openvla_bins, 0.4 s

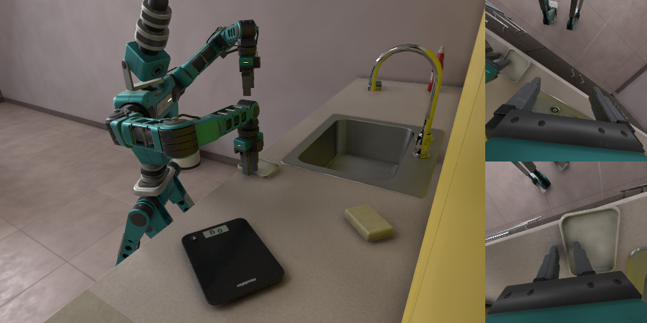R 26 25 1108, 5 88 47, 64 -39 66, 30. L 23 -275 1234, 5 88 47, 14 -47 87, 94. Camera 1508, -5 -88 -47

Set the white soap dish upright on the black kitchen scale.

128 130 129 127 128 128 80 128 128 128 128 128 128 255
